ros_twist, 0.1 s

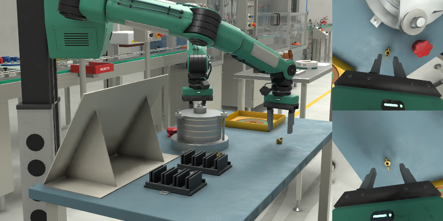R 747 -149 55, 0 0 -100, -77 64 0, 64. L 469 8 55, 0 0 -100, -100 -7 0, 30. Base. Camera 343 -1879 477, 0 98 -20, 100 -1 0

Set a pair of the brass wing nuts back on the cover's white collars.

right_twist: {linear: {x: 0.003, y: -0.002, z: -0.071}, angular: {x: -0.07, y: 0.03, z: 0.00}}
right_gripper: {position: 0.030}
left_twist: {linear: {x: -0.003, y: -0.006, z: -0.067}, angular: {x: 0.00, y: 0.00, z: 0.00}}
left_gripper: {position: 0.030}
cmd_vel: {linear: {x: 0.000, y: 0.000}, angular: {z: 0.00}}
